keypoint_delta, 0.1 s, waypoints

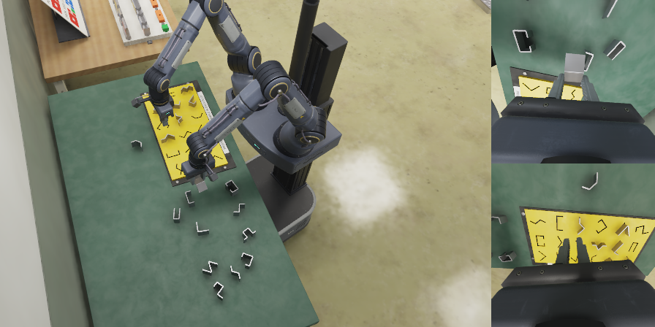R -238 1281 1011, 0 100 0, -52 0 85, 13. L -98 1334 790, -6 100 3, -85 -4 -53, 33. Base. Camera 1457, 5 84 54, 100 -6 0

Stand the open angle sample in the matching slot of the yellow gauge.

R501500499 L519481518492493541439496497 B500500500
